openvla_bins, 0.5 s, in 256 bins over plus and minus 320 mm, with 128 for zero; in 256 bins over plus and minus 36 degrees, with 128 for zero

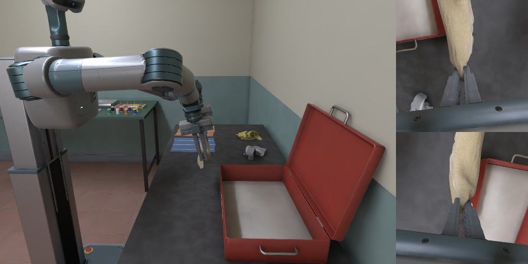R 23 103 1129, 22 92 33, 98 -19 -11, 10. L 32 42 1317, 22 94 27, -97 20 11, 8. Base. Camera 625, -1 -95 -31

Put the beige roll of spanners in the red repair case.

128 128 128 128 128 128 10 128 128 128 128 128 128 9 129 125 128
